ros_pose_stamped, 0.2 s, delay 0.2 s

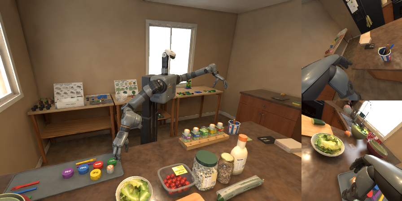R 125 -728 118, 2 2 -100, 7 -100 -1, 63, tips 17 7 124, 27 86 125, 6 86 124, -13 40 67. L 513 382 359, 1 -1 -100, -100 0 -1, 96, tips 17 13 122, 29 -106 123, 6 -107 125, -18 -107 121. Base. Camera 626 -1273 701, -47 82 -32, 87 50 1
right_pose: {position: {x: 0.1255, y: -0.7279, z: 0.1181}, orientation: {x: -0.999, y: -0.034, z: -0.010, w: 0.007}}
right_gripper: {position: 0.0627}
right_thumb: {thumb_x: 0.0167, thumb_y: 0.0069, thumb_z: 0.1235}
right_index: {index_x: 0.0271, index_y: 0.0858, index_z: 0.1248}
right_middle: {middle_x: 0.0056, middle_y: 0.0863, middle_z: 0.1244}
right_ring: {ring_x: -0.0131, ring_y: 0.0399, ring_z: 0.0665}
left_pose: {position: {x: 0.5127, y: 0.3823, z: 0.3587}, orientation: {x: 0.706, y: -0.708, z: 0.005, w: 0.001}}
left_gripper: {position: 0.0960}
left_thumb: {thumb_x: 0.0169, thumb_y: 0.0127, thumb_z: 0.1220}
left_index: {index_x: 0.0291, index_y: -0.1060, index_z: 0.1235}
left_middle: {middle_x: 0.0056, middle_y: -0.1069, middle_z: 0.1246}
left_ring: {ring_x: -0.0180, ring_y: -0.1070, ring_z: 0.1210}
base: {forward: 0.0000, left: 0.0000, turn_left: 0.000}

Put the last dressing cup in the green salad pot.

right_pose: {position: {x: 0.0724, y: -0.7766, z: 0.0813}, orientation: {x: -0.998, y: 0.066, z: -0.009, w: 0.004}}
right_thumb: {thumb_x: 0.0169, thumb_y: 0.0066, thumb_z: 0.1235}
right_index: {index_x: 0.0269, index_y: 0.0860, index_z: 0.1248}
right_middle: {middle_x: 0.0056, middle_y: 0.0865, middle_z: 0.1244}
right_ring: {ring_x: -0.0133, ring_y: 0.0398, ring_z: 0.0666}
left_pose: {position: {x: 0.5132, y: 0.3821, z: 0.3585}, orientation: {x: 0.706, y: -0.708, z: 0.005, w: 0.001}}
